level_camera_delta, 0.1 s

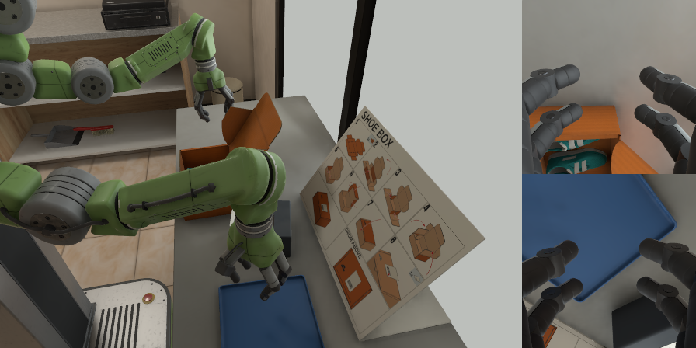R -23 559 374, -2 100 1, -83 -2 56, 48, tips 18 -32 147, 18 32 147, -18 32 147, -18 -32 147. L -154 528 960, 8 100 1, 98 -8 20, 48, tips 18 32 147, 18 -31 147, -18 -31 146, -18 31 147. Base. Camera 658, -1 63 78, 100 2 0

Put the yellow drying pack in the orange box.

R529506452500484499501t500500500i500501500m500500500r500500500 L500500500500500500501t500499500i500500500m500500500r500500500 B500500500
